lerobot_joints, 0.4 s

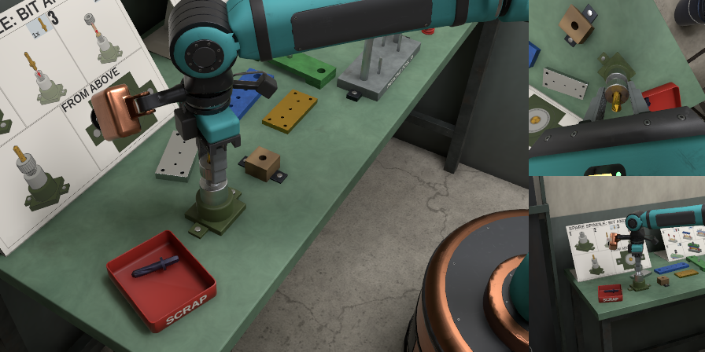R joints 22 9 90 0 81 -21, 699 -259 108, 0 0 -100, 2 100 0, 37. Camera 968 392 779, -34 -62 -70, -88 48 0
{"j1.pos": 22.2, "j2.pos": 8.8, "j3.pos": 89.6, "j4.pos": 0.1, "j5.pos": 81.4, "j6.pos": -21.0, "grip.pos": 34}

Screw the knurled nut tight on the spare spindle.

{"j1.pos": 22.1, "j2.pos": 8.9, "j3.pos": 89.5, "j4.pos": 0.1, "j5.pos": 81.4, "j6.pos": 41.0, "grip.pos": 25}
